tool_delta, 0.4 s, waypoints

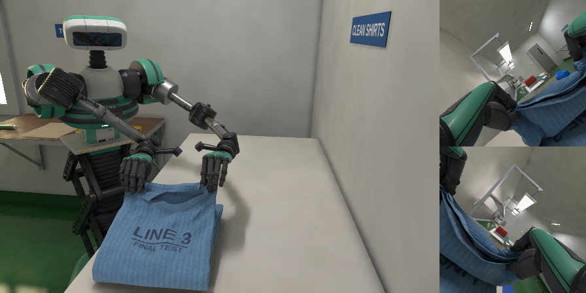R -238 434 881, -6 70 -71, 0 -71 -70, 4, tips 12 31 125, 21 50 125, 4 51 128, -13 48 122, -28 49 109. L -38 416 859, -19 70 -69, 24 71 66, 0, tips 19 -37 124, 22 -52 126, 3 -46 125, -12 -47 122, -28 -49 109. Base. Camera 589, 0 32 95, 100 0 0

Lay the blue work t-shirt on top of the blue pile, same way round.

R503438494492499499496t505522493i499488495m501491496r500499499l500500500 L514567495509499500500t501465482i496524489m503509495r500500500l500499500 B500500500
